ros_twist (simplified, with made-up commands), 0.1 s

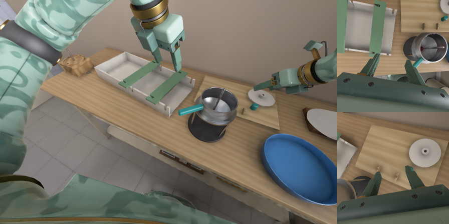R 590 -267 162, 50 25 -83, 35 -93 -8, 60. L 475 97 279, 32 -16 -94, -44 -90 0, 64. Base. Camera 162 18 458, 59 15 -79, 24 -97 0

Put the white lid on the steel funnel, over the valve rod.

right_twist: {linear: {x: 0.192, y: -0.179, z: -0.111}, angular: {x: -0.16, y: 0.37, z: -0.85}}
right_gripper: {position: 0.060}
left_twist: {linear: {x: 0.000, y: 0.000, z: 0.000}, angular: {x: 0.00, y: 0.00, z: 0.00}}
left_gripper: {position: 0.064}
cmd_vel: {linear: {x: 0.000, y: 0.000}, angular: {z: 0.00}}
